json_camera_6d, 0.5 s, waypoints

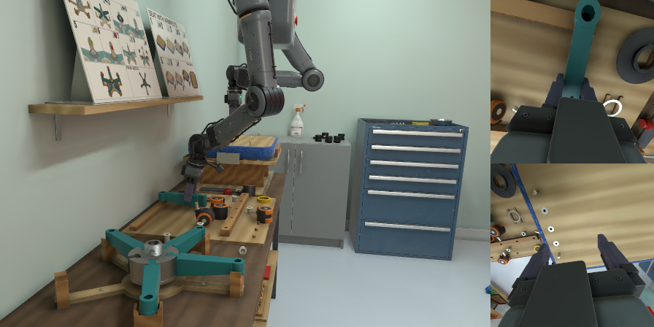R -48 -194 1833, -3 98 19, 15 -19 97, 94. L -210 124 1515, -23 95 22, 14 -19 97, 34. Base. Camera 474, 3 -98 -19
{"right": {"position": [-0.048, -0.194, 1.833], "rotation": [-0.989, -0.053, 0.141, 0.148, -0.186, 0.971], "gripper": 0.094}, "left": {"position": [-0.210, 0.124, 1.515], "rotation": [-0.962, -0.257, 0.092, 0.142, -0.187, 0.972], "gripper": 0.034}, "base": [0.000, 0.000, 0.000]}

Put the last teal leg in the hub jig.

{"right": {"position": [-0.048, -0.194, 1.833], "rotation": [-0.989, -0.053, 0.141, 0.148, -0.185, 0.971], "gripper": 0.094}, "left": {"position": [-0.237, 0.048, 1.426], "rotation": [-0.970, -0.241, 0.018, 0.066, -0.192, 0.979], "gripper": 0.001}, "base": [0.000, 0.000, 0.000]}
